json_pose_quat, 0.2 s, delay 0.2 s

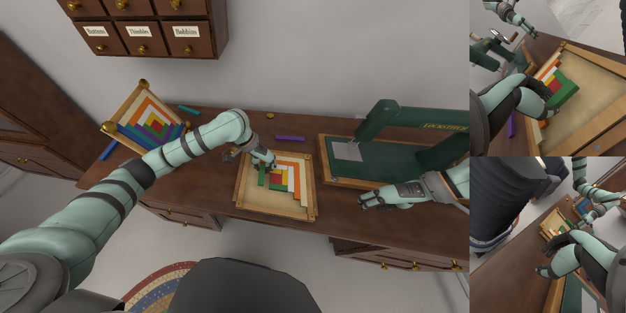R 399 -306 77, 0 0 -100, 0 100 0, 26, tips 13 20 104, 20 59 105, 6 59 105. L 484 -7 50, -1 1 -100, 0 100 1, 15, tips 13 -26 104, 19 -54 105, 5 -54 105. Base. Head 11 41. Camera 201 8 514, 56 15 -81, 19 -98 -5
{"right": {"position": [0.399, -0.306, 0.077], "rotation": [0.001, 0.001, -1.000, -0.001], "gripper": 0.026, "thumb": [0.013, 0.020, 0.104], "index": [0.020, 0.059, 0.105], "middle": [0.006, 0.059, 0.105]}, "left": {"position": [0.484, -0.007, 0.050], "rotation": [0.005, -0.002, -1.000, -0.003], "gripper": 0.015, "thumb": [0.013, -0.026, 0.104], "index": [0.019, -0.054, 0.105], "middle": [0.005, -0.054, 0.105]}, "base": [0.000, 0.000, 0.000], "head": [0.200, 0.722]}

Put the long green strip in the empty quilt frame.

{"right": {"position": [0.398, -0.306, 0.077], "rotation": [0.001, 0.001, -1.000, -0.002], "thumb": [0.012, 0.021, 0.104], "index": [0.020, 0.058, 0.105], "middle": [0.006, 0.058, 0.105]}, "left": {"position": [0.486, -0.009, 0.048], "rotation": [0.001, -0.001, -1.000, -0.002], "gripper": 0.000, "thumb": [0.014, -0.041, 0.099], "index": [0.019, -0.045, 0.103], "middle": [0.005, -0.046, 0.102]}}
